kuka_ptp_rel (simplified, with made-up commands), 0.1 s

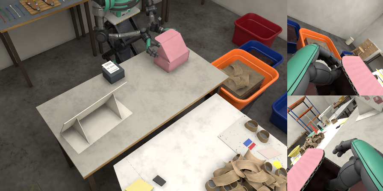R joints 4 11 -40 111 -64 -69 152, 511 -96 128, 94 25 -25, 26 -97 2, 68, tips 15 5 124, 24 88 126, 7 89 125, -10 40 66, -21 39 59. L joints 6 13 -39 112 -61 -69 153, 517 102 137, 94 -26 -23, -27 -96 1, 0, tips 16 -41 124, 25 -54 125, 7 -54 125, -10 -43 56, -22 -42 51. Torso joints 286. Base. Camera 1463 -1200 1341, -46 46 -76, 70 71 1

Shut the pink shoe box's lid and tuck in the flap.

R: PTP_REL {A1 -1.80, A2 2.01, A3 -0.01, A4 2.45, A5 0.78, A6 1.49, A7 -0.19}
R: GRIP(68.1)
L: PTP_REL {A1 -0.06, A2 0.07, A3 0.04, A4 0.09, A5 0.02, A6 0.02, A7 0.02}
